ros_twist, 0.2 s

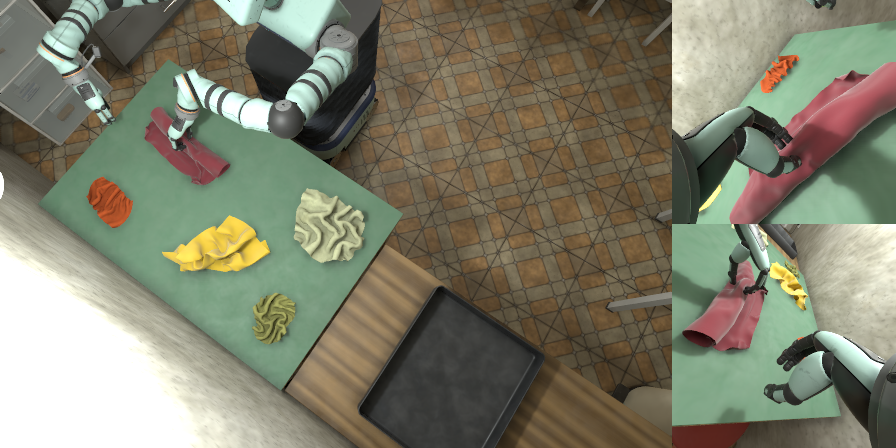R 667 -234 97, 0 0 -100, 50 87 0, 31, tips 12 18 104, 18 61 105, 3 61 105. L 598 -30 44, 0 0 -100, -100 6 0, 19, tips 13 -24 104, 18 -55 105, 3 -56 105. Base. Camera 797 667 1245, -20 -15 -97, -57 82 -1

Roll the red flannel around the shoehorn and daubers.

right_twist: {linear: {x: 0.000, y: 0.000, z: 0.000}, angular: {x: 0.00, y: 0.00, z: 0.00}}
right_gripper: {position: 0.031}
right_thumb: {thumb_x: 0.000, thumb_y: 0.000, thumb_z: 0.000}
right_index: {index_x: 0.000, index_y: 0.000, index_z: 0.000}
right_middle: {middle_x: 0.000, middle_y: 0.000, middle_z: 0.000}
left_twist: {linear: {x: -0.001, y: -0.003, z: -0.006}, angular: {x: 0.00, y: 0.00, z: -0.02}}
left_gripper: {position: 0.030}
left_thumb: {thumb_x: 0.000, thumb_y: 0.026, thumb_z: 0.000}
left_index: {index_x: 0.000, index_y: -0.023, index_z: 0.000}
left_middle: {middle_x: 0.000, middle_y: -0.026, middle_z: 0.000}
cmd_vel: {linear: {x: 0.000, y: 0.000}, angular: {z: 0.00}}
